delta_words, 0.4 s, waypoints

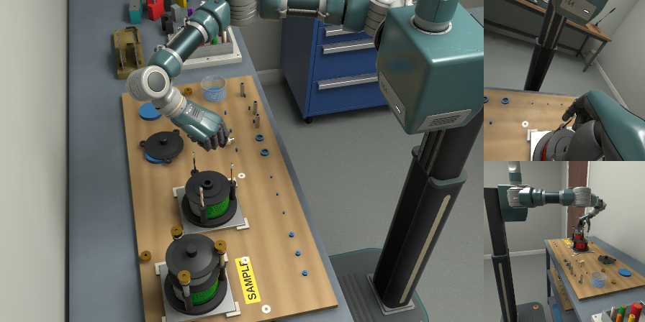R -76 884 893, 9 98 17, 95 -4 -30, 38, tips 15 6 124, 15 75 125, 6 44 74, -10 40 66, -22 39 60. Base. Camera 1088, 0 73 68, 100 0 0

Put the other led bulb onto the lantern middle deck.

R right 7 down 37 away 54 tipaway 8 cw 15 tipright 5 close 13t500508500i500495500m500500500r500500500l500500500 B500500500
